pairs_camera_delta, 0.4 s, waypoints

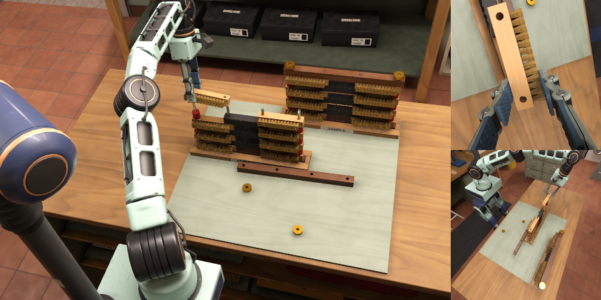R -94 -175 1519, 13 83 54, -30 55 -78, 39. Base. Camera 2131, -11 -64 -76

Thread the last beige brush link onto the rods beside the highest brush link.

position x=-2 y=-13 z=-15 rotation rx=+0.4 ry=-0.1 rz=+0.0 grip=-9 | base forward=+0 left=+0 turn_left=+0.0
